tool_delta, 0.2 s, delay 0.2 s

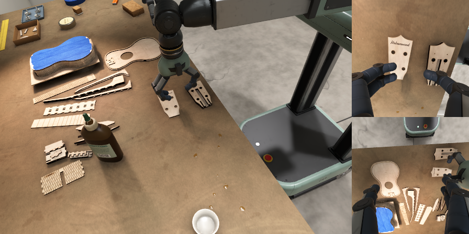R -110 335 695, 0 100 0, 35 0 -94, 126, tips 0 -75 146, 12 74 147, -12 74 147. L -50 520 521, 0 100 -1, 92 1 38, 50, tips 0 34 132, 12 -34 134, -12 -34 134. Camera 561, -8 77 63, 99 11 0

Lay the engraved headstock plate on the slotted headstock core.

R500500500 L507472516499501507504t500502502i500498501m500498501
